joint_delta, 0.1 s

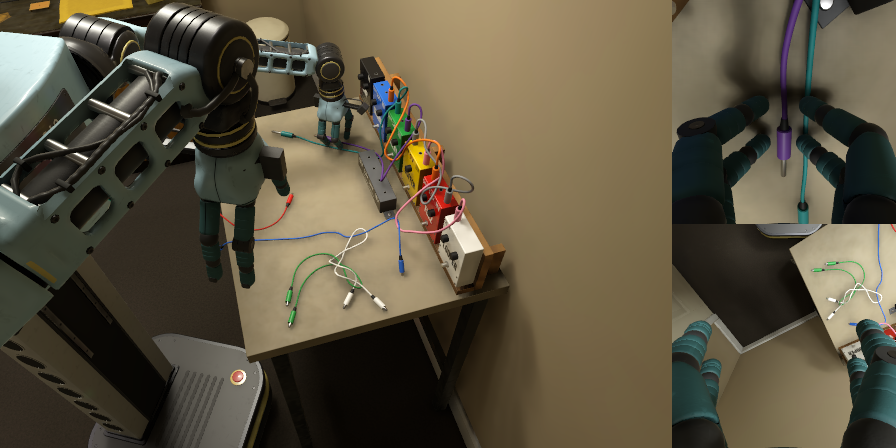R joints 123 21 -92 92 121 -98 -18, 411 -31 445, 0 0 -100, 0 100 0, 112, tips 19 -66 131, 19 66 131, -19 66 131, -19 -66 131. L joints -12 59 8 72 63 -74 58, 348 596 19, 5 -1 -100, -20 -98 0, 23, tips 19 20 131, 19 -20 131, -19 -20 131, -19 19 131. Torso joints 757. Base. Camera 604 -349 888, -17 60 -78, 97 23 -4

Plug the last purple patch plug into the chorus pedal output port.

R499496499495500499499500 L511495490487496507494501t500500500i500500499m500500500r500500500 B500500500
